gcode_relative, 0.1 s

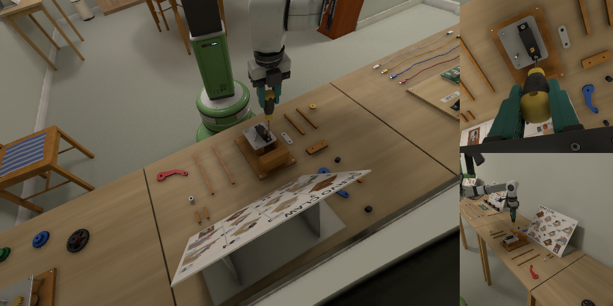R 693 169 243, 0 0 -100, -10 100 0, 31. Base. Camera 1143 67 648, -58 -6 -81, 11 98 -15

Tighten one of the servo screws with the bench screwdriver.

G91 G1 X-0.6 Y0.1 Z-0.1 A0.0 B-0.2 C12.8 S21.7
